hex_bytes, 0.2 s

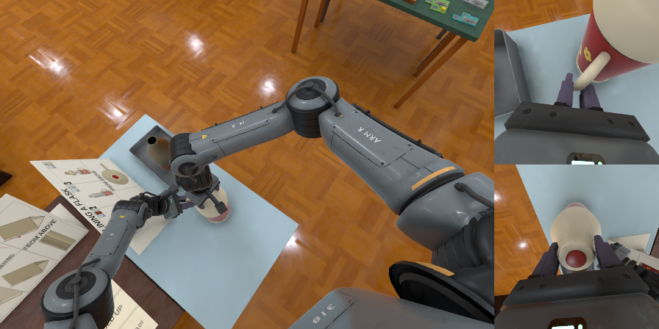R -129 754 181, -1 100 0, -60 -1 -80, 66. L -222 911 197, 58 77 26, 41 0 -91, 17. Base. Camera 987, 0 93 36, 100 0 0

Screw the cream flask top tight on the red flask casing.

7FE7FC7FE7FF80D2734D9800800800800800800FFC800800800
